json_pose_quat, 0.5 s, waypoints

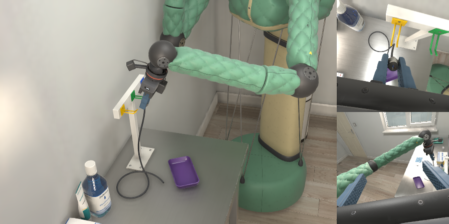R 465 91 706, 36 89 -29, 93 -37 2, 110. L 908 379 345, 24 -30 -92, -77 -63 0, 19. Camera 1456 1536 1179, -40 -72 -57, -85 52 -7
{"right": {"position": [0.465, 0.091, 0.706], "rotation": [0.327, -0.662, -0.457, -0.496], "gripper": 0.110}, "left": {"position": [0.908, 0.379, 0.345], "rotation": [0.083, 0.887, -0.419, 0.177], "gripper": 0.019}}

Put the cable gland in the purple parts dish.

{"right": {"position": [0.466, 0.091, 0.706], "rotation": [0.327, -0.662, -0.456, -0.497]}, "left": {"position": [0.888, 0.404, 0.346], "rotation": [0.084, 0.887, -0.419, 0.176], "gripper": 0.000}}
